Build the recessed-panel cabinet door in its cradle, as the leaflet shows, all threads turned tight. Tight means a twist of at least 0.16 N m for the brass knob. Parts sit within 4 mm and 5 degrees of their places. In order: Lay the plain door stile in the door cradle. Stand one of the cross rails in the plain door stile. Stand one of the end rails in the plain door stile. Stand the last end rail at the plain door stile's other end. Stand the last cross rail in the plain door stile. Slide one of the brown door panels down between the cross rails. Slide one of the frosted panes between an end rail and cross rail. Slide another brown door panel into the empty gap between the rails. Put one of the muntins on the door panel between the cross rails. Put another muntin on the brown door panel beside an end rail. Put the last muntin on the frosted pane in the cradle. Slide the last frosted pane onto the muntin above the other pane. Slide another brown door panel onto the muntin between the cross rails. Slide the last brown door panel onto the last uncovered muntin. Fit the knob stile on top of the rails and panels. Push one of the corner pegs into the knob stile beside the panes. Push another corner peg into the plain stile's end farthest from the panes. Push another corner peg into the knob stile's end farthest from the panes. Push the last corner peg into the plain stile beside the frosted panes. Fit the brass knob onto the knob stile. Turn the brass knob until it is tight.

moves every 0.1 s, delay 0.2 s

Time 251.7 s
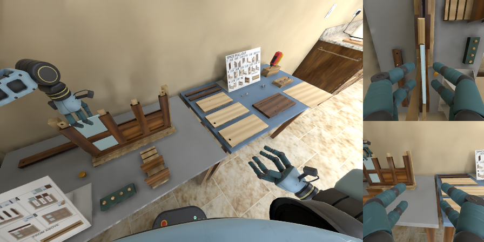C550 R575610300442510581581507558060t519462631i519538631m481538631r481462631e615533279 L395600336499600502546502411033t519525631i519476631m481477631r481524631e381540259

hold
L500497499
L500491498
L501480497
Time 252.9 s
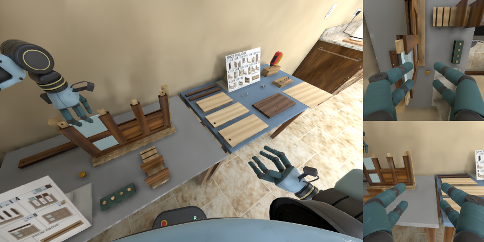C550 R575610300442510581581507558060t519462631i519538631m481538631r481462631e615533279 L409586327498600500546501411035t519525631i519474631m481474631r481525631e380537256

L561540470498499501500
L561542470
L560542469
L560542467
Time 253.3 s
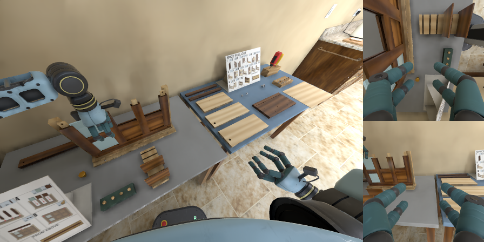C550 R575610300442510581581507558060t519462631i519538631m481538631r481462631e615533279 L429597317495600499547501412035t519525631i519474631m481474631r481525631e382536259

L559542466500499498500e519507529
L559542465
L557541465501500497500
L553541466501500496500
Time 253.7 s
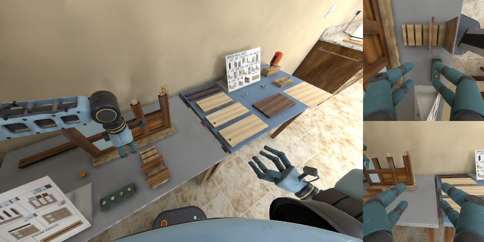C550 R575610300442510581581507558060t519462631i519538631m481538631r481462631e615533279 L449612307495600498548501412035t519525631i519474631m481474631r481525631e387539268

L545540469502500496500
L535537475501500496500
L524532481
L513524488
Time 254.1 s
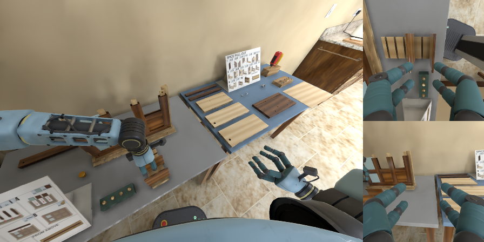C550 R575610300442510581581507558060t519462631i519538631m481538631r481462631e615533279 L466625297497600500548501412035t519525631i519474631m481474631r481525631e396544279

L505517494e506506505
Le502501502
L500504499501500499500
hold
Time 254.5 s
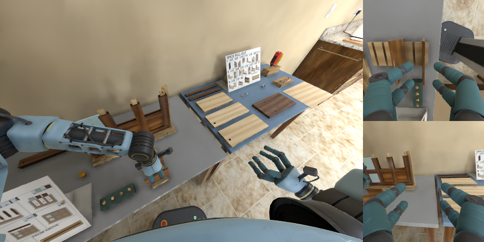C550 R575610300442510581581507558060t519462631i519538631m481538631r481462631e615533279 L471633293499600500548500412035t519525631i519474631m481474631r481525631e401549283

hold
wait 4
L498500499
hold
hold
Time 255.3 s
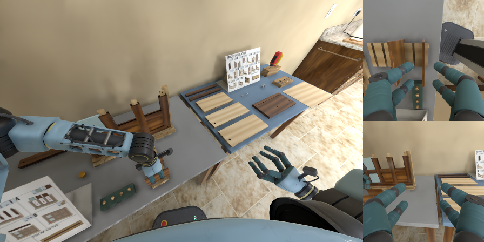C550 R575610300442509581581507558060t519462631i519538631m481538631r481462631e615533279 L471634293500600500548500412035t519525631i519474631m481474631r481525631e401549284

hold
L499502499t500495500i500504500m500505500r500495500
L499505499
L499510499t500495500i500504500
L499515499t500495500i500504500m500505500r500495500
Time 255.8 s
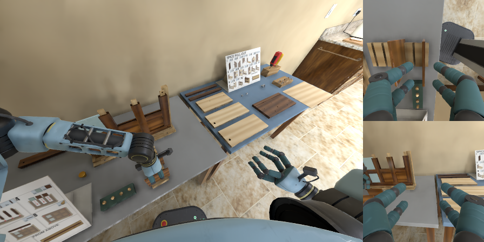C550 R575610300442510581581507558060t519462631i519538631m481538631r481462631e615533279 L471634293500600500548500412033t519524631i519475631m481475631r481525631e401549283

L500519499499500500500t500495500i500504500m500505500r500495500
L500520499t500495500i500504500r500495500
L499518499t500495500i500504500m500505500r500495500
L499515499t500495500i500504500m500505500r500495500
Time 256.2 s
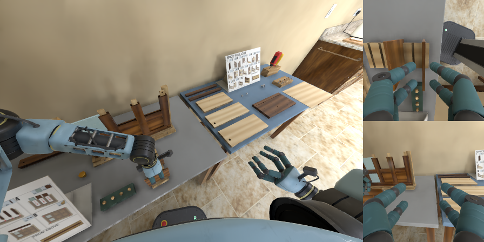C550 R575610300442510581581507558060t519462631i519538631m481538631r481462631e615533279 L471639293500600500548500412021t519518631i519480631m481481631r481519631e402552284

L499511499t500495500i500504500r500495500
L499507499t500495500i500504500m500505500r500495500
Lt500495500i500504500m500505500r500495500
L499502499t500495500i500504500r500495500
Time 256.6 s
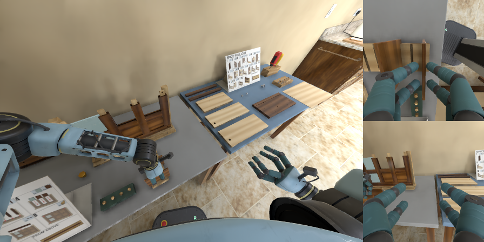C550 R575610300442510581581507558060t519462631i519538631m481538631r481462631e615533279 L471645293500600499548499412011t519512631i519484631m481486631r481513631e403555285

Lt500500499i500504500m500499500r500495500
Lt500501500i500501501r500499500
L500499499t500489495i500514494m500517492r500486493
L500497499t500479489i500528483m500531482r500472482
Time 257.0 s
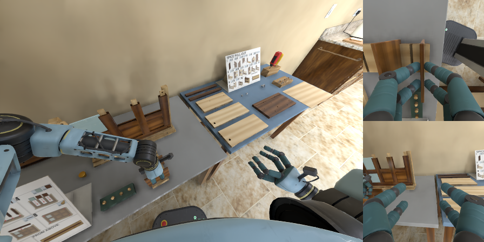C550 R575610300442509581581507558060t519462631i519538631m481538631r481462631e615533279 L471646294500600499548500412004t519508631i519488631m481488632r481508631e403556285

L500493499t500473483i500537473m500539472r500463471
L499487499
L499478499
L499468499e494481498
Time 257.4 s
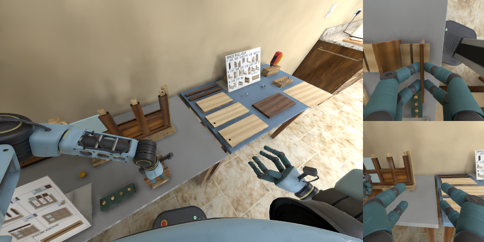C550 R575610300442510581581507558060t519462631i519538631m481538631r481462631e615533279 L471644293500600499548500412000t519506630i519490630m481491630r481506630e403556285

L499456499e493474495
L499445500e492469493
L496439504
L492435510
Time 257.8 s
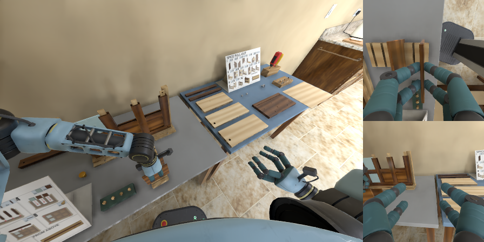C550 R575610300442509581581507558060t519462631i519538631m481538631r481462631e615533279 L471633294500600500548500412000t519506630i519490630m481491630r481506630e401550283

L486438519
L481442528
L475447538500501500500
L471450545
